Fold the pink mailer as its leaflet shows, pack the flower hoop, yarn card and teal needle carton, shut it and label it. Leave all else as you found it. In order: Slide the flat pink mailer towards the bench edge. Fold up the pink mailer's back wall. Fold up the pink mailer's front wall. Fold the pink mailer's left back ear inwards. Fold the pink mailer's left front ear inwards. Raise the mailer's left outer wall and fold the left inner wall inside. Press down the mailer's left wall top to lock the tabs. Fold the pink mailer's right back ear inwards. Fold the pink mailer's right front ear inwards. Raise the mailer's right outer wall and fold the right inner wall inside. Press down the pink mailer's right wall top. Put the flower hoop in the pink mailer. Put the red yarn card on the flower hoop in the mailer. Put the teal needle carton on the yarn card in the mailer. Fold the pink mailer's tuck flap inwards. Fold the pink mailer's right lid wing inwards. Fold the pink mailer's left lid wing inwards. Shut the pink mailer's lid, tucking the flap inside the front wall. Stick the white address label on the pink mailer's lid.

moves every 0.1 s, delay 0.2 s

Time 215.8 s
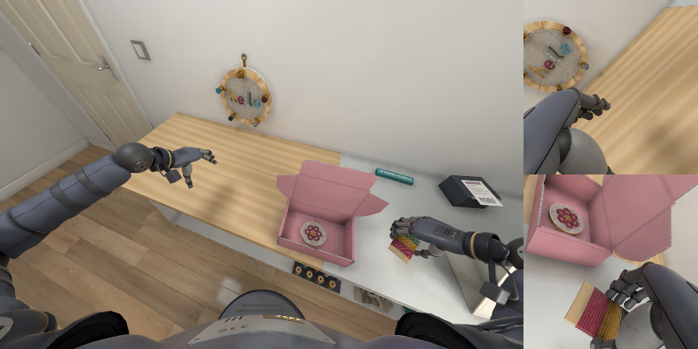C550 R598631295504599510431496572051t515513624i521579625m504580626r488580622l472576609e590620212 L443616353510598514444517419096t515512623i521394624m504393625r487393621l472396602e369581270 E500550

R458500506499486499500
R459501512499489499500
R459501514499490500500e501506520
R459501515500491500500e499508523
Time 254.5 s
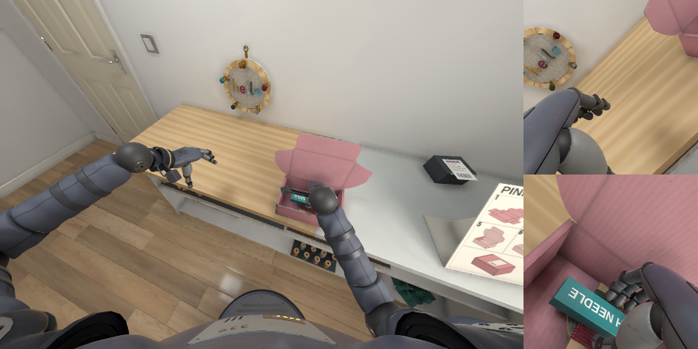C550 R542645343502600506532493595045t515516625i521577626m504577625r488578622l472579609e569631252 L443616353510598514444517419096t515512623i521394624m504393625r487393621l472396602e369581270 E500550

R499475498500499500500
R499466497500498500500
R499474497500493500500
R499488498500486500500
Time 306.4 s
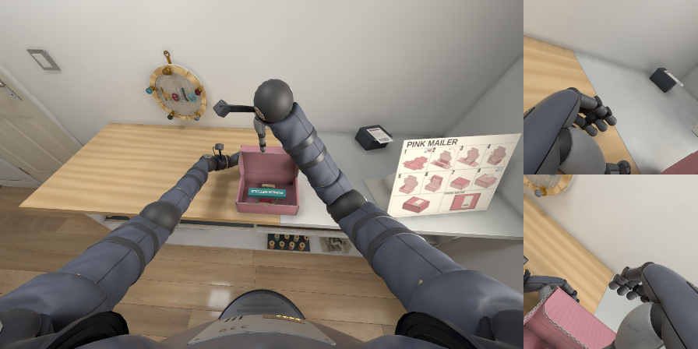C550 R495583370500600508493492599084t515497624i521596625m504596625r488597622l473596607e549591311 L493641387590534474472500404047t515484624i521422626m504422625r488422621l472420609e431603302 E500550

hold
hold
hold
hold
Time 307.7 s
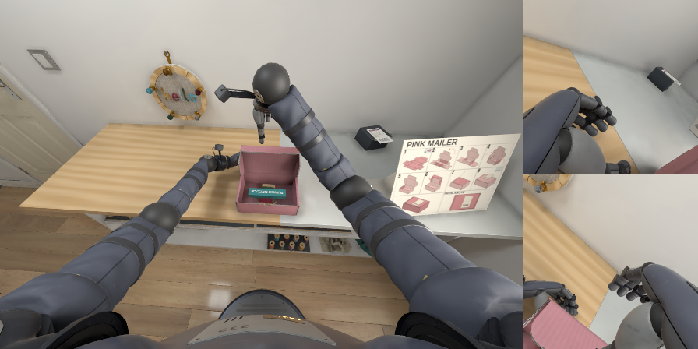C550 R495586371500600505493495600065t515506624i521586625m504587625r488589622l473586610e551589313 L493641385590533470469500405047t515484624i521422626m504422625r488422621l472420609e431604302 E500550

R500510499496500500500t500504500i500495500m500495500r500496500e505498501
R500510500496500500500t500503500i500496500m500495500r500495500e505498501
R500511500497500500500t500503500i500498500r500496500e505498501
R500512499496500500500t500502500m500499500e505498501
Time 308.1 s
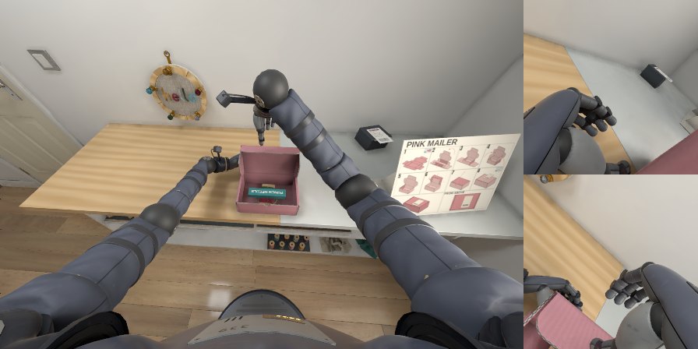C550 R495590371500600501493499600052t515512625i521579625m504580625r488582622l472580609e554588313 L493641383590531469467500406047t515484624i521422626m504422625r488422621l472420609e430604302 E500550

R500514498494500500500t501513498i500493499m500497499e505496502
R500517498491500499500t500503500i500498500m500499500e505495502
R500519498490500499500t500499500i500501500m500500501e505493503
R500519497492500499500m500501501e507494502
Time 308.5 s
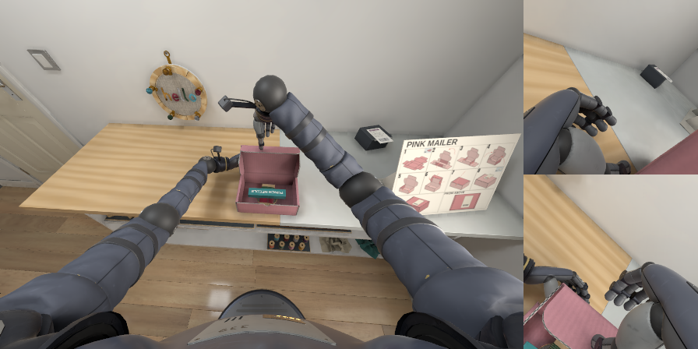C550 R495597370501599489493511599040t515520624i521575625m504577625r488578622l472580609e556586314 L493641384590531469467500406047t515484624i521422626m504422625r488422621l472420609e430604302 E500550

R500517492498500500500t500496500e512500499
R500514485504500501500e515508495
R499511478511500501500
R499510474516500501500
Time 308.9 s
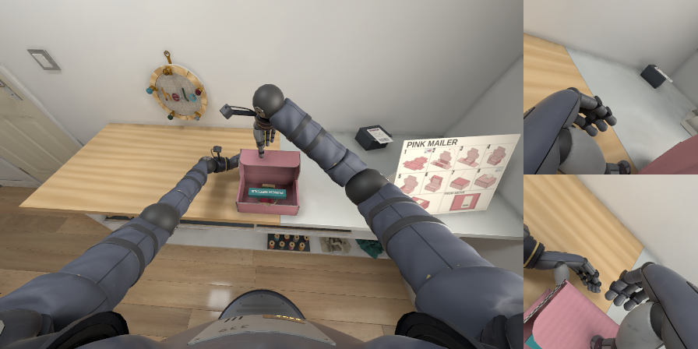C550 R494603366501599487493513599048t515515624i521577625m504578626r488578622l472580609e561586313 L493641383590531469467500406047t515484624i521422626m504422625r488422621l472420609e431604302 E500550

R499512473518500501500
R499515474518500501500
R499517476517500501500t499500501
R499519477517500501500
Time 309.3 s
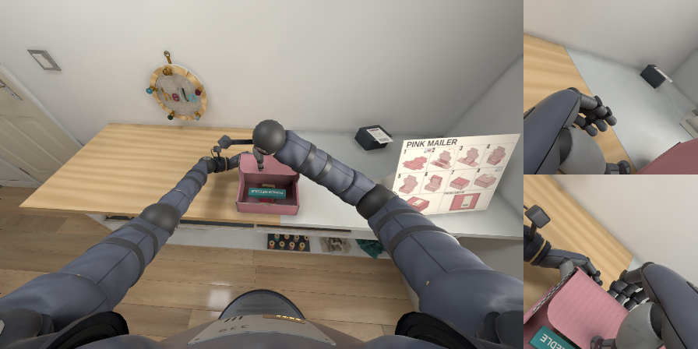C550 R494609355499599516493484599048t515515624i521578625m504578626r488578622l472580609e568596307 L493641384590531469467500406047t515484624i521422626m504422625r488422621l472420609e430604302 E500550

R499521479517500501500
R499523481517500501500
R499525484516500502500t500501500
R499525487515499502500e511514482
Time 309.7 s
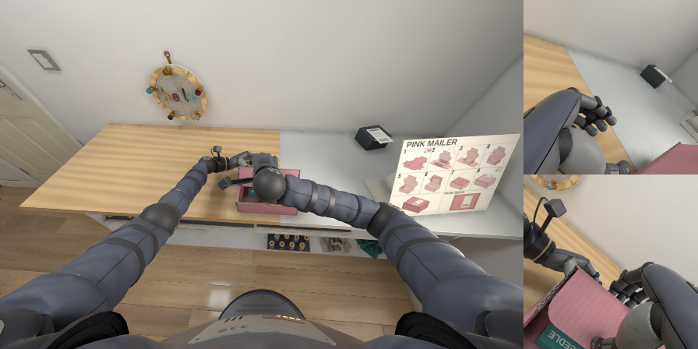C550 R494616348498593537494463593048t515515625i521578625m504578626r488578622l472580609e574604299 L493641384590531469467500406047t515484624i521422626m504422625r488422621l472420609e430604302 E500550

R500520492512499501500
R500515496509500500500i501499501
R500513497507500500500
R500512497508500501500t501502499m500500499
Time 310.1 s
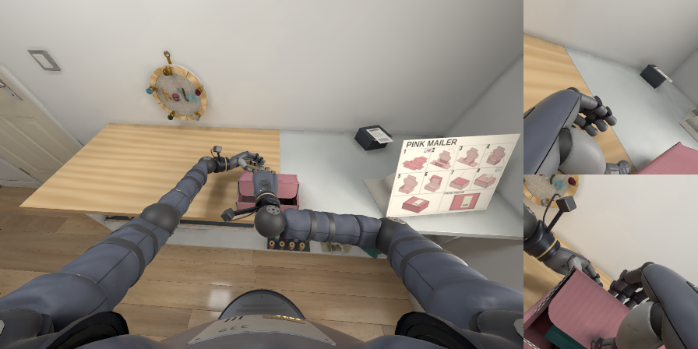C550 R493625344496585553494447584048t514515625i521578625m504578626r488578622l472580609e577609293 L493641384590531469467500406047t515484624i521422626m504422625r488422621l472420609e430604302 E500550

R501512497508500501500i500498500 L500500500
R500512497508500500500
R500507499505500500500 Lt500501500
R500503500t501503500i499497499
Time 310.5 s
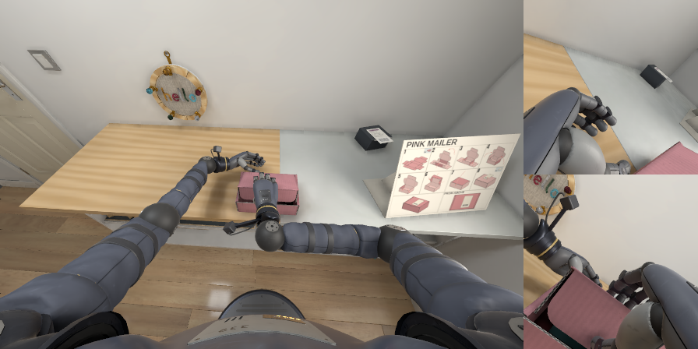C550 R493629343495578563494437578049t515514624i522579626m504578625r488578622l472580609e578612289 L493641384590531469467500406046t515483624i521422626m504422625r488422621l472420609e430604302 E500550

Rt501504500m499500500
hold
Rr500498500l500498500
R500501499498501500500t500506500i500496500m501499500r500495500l500495500
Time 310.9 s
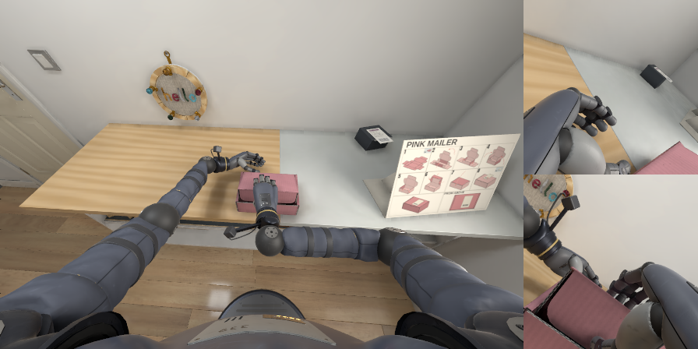C550 R493630342495577564494436577049t515514624i521579625m504578625r488578622l472580609e578612289 L493641384590531469467500406047t515484624i521422626m504422625r488422621l472420609e430604302 E500550

R499501497494501500500t500508499
R499500496490500499500i500495500m501498500e497497505
R499498496488500499500i500494500m500497500r500498499l500498500e497496507
R499497496487500499500t500505500i500494499e496497506
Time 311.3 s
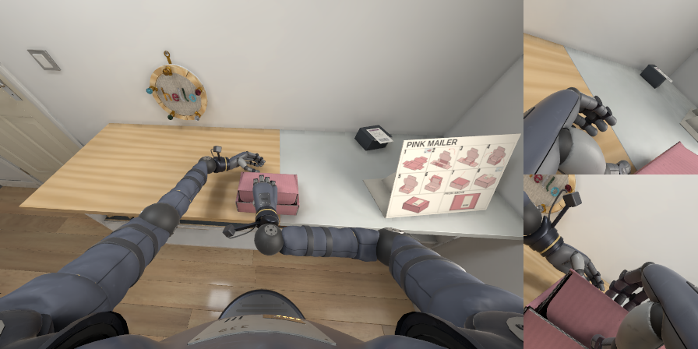C550 R493630341497583555494445583045t515518624i521578626m504578625r488575622l472576609e578612289 L493641383590531469467500406047t515484624i521422626m504422625r488422621l472420609e430604302 E500550

R500498496487500499500t500504500l500498500e496497505
R500498497487500499500t500502500i500496499
R500498499487500499500t499500500i500498500m500499500
R500499500486500499500t500499500
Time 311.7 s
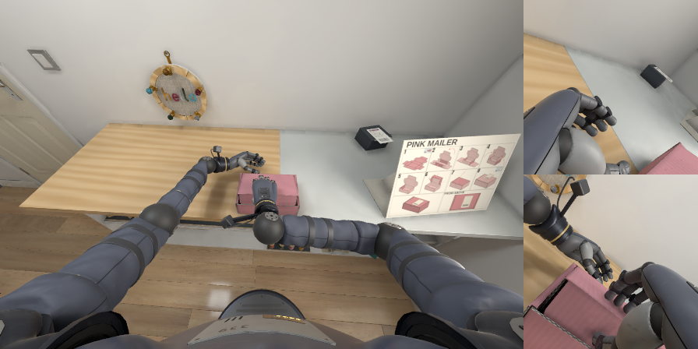C550 R493630339498592540494460592041t515520624i521576625m504577625r488573621l472574609e576611292 L493641383590531469467500406047t515484624i521422626m504422625r488422621l472420609e430604302 E500550

R500500501486500499500i500499500
R500500501487500499500t500496500i500502500m500501500r500505500l500507500
R499499500487500499500
R499501499489500500500i499502500
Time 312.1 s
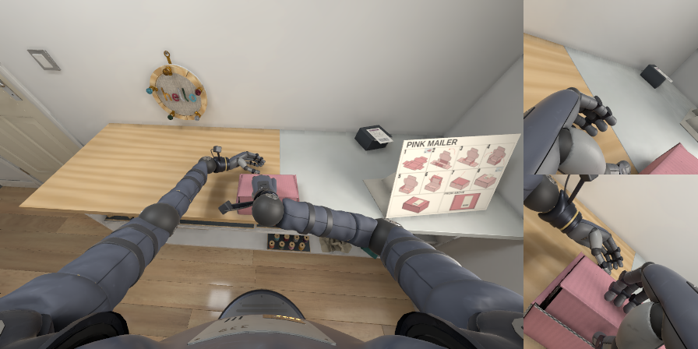C550 R493629338499598518493482598044t515518624i521577625m504578625r488576621l472577610e573609294 L493641383590531469467500406047t515484624i521422626m504422625r488422621l472420609e430604302 E500550

R500504498491500500500
R500507496494500499500e499499502
R500509496496500499500
R500510496496500500500i501500500m500498500
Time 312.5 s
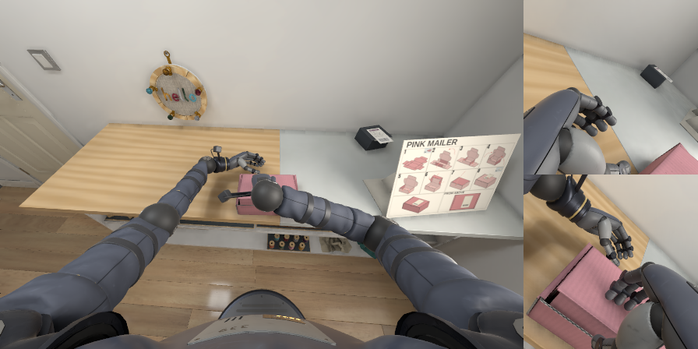C550 R493631337500600506493494600047t515516624i520578625m504579625r488578621l472580609e571609296 L493641383590531469467500406047t515484624i521422626m504422625r488422621l472420609e430604302 E500550

R500510496496500500500i501499500
R499509496497500500500m500497500
R499509497498500500500
hold
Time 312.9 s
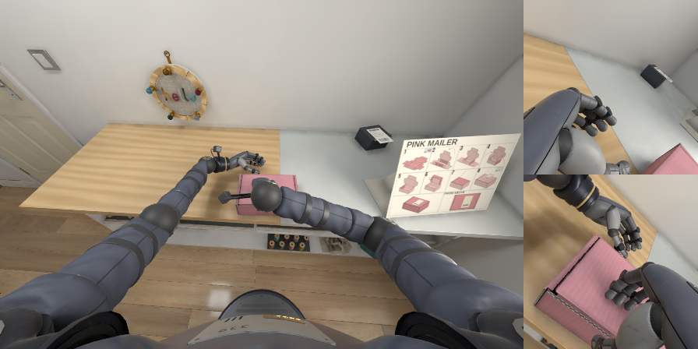C550 R493635335500600501493499600047t515516624i521578625m504578625r488578621l472580609e571610294 L493641383590531469467500406047t515484624i521422626m504422625r488422621l472420609e430604302 E500550

hold
hold
R504487499m500501500 L495495507500499500500t500495500i500505500m500505500r500504500l500504500
R509473497 L487490512500497500500
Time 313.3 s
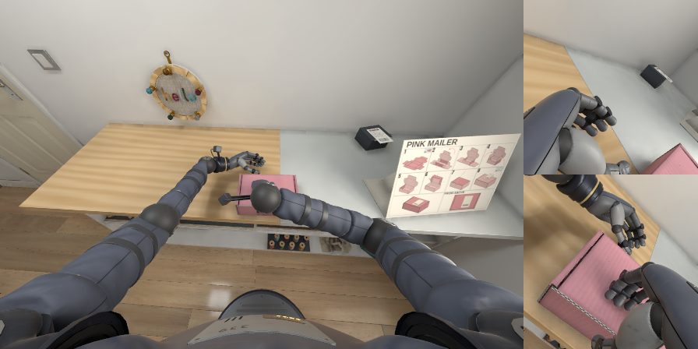C550 R493636335500600501493499600046t515516624i521578625m504577625r488578621l472580609e571610294 L493641383590531469467500406047t515484624i521422626m504422625r488422621l472420609e430604302 E500550

R519467495500498500500 L475486509500494500500t500495500i500505500r500504500l500504500
R529470492500494500500 L463485502500492500500t500497500m500501500r500503500l500503500e462510482
R536480491500489500500 L457484498500491500500t501486497i500508498m500503499
R540491492500484500500e554484483 L457484498500490500500t500497499i500503499m500501500
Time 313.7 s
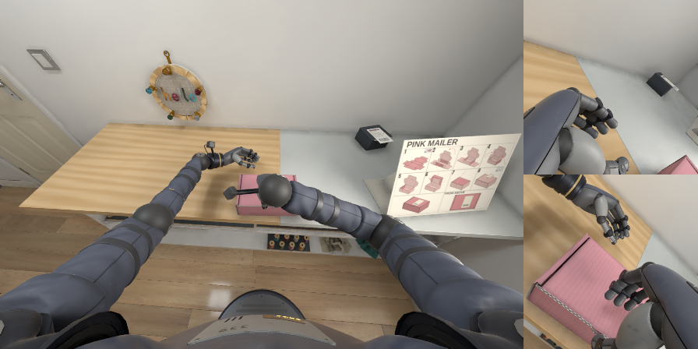C550 R501624332500600500489500599046t515516624i521577625m504577625r488578621l472580609e578606295 L482636387592531476475500403037t515479624i521428626m504427625r488427621l472425609e421605299 E500550

R543496492499482500500 L458484500500490499500t501490498i500506499m500504500
R543497492499482500500 L459484500500491499500t500506502i500496501m500500501
R542497492500482500500 L458484499500491500500
R539496493500483500500 L460486499500491500500
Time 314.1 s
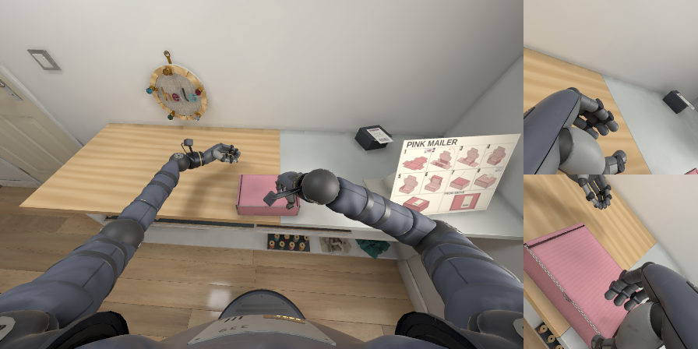C550 R521621329500600500460500592046t515516624i521577625m504577625r488578621l472580609e602599285 L461628387595531492491500400027t516473624i521432625m504430625r488428621l472426609e406607290 E500550

R524497496500489500500 L475491499500494499500
hold
hold
hold
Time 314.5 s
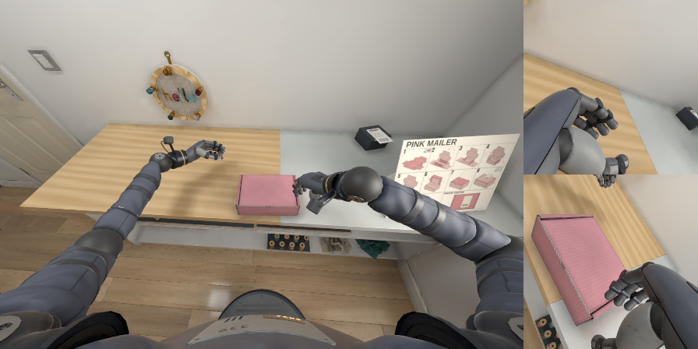C550 R530620327500600500448500586046t515516624i521577625m504577625r488578621l472580609e615590276 L453625388595531499499500400034t515477625i521429625m504429625r488428621l472426609e399607285 E500550

hold
hold
R500500498 L501499499
R500500498
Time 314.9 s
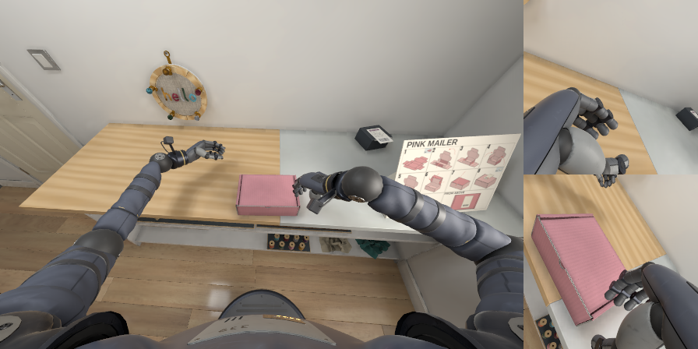C550 R530620327500600500449500586046t515516624i521577625m504577625r488578621l472580609e615591276 L453625388595531499498500400034t515477625i521429625m504429625r488428621l472426609e399607285 E500550

L500500500
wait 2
L499500500
L497501501501499502500
L492502503503496504500e492497497
